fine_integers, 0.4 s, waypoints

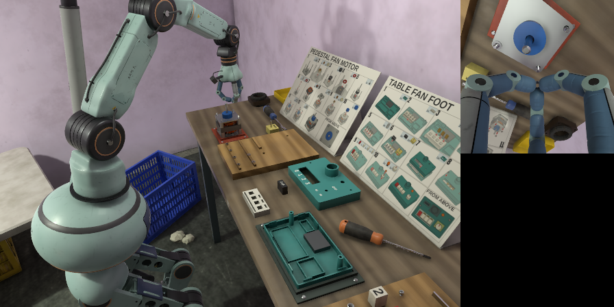R 442 311 122, 0 -1 -100, -3 100 -1, 6, tips 0 -11 132, 10 6 133, -9 5 133. Base. Camera 107 -934 633, 20 84 -50, 95 -29 -9
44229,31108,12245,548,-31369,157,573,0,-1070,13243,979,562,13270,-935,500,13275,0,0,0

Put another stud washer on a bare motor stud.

44242,31170,11689,729,-31375,99,58,0,-799,13057,462,279,12930,-518,271,12994,14,-28,0
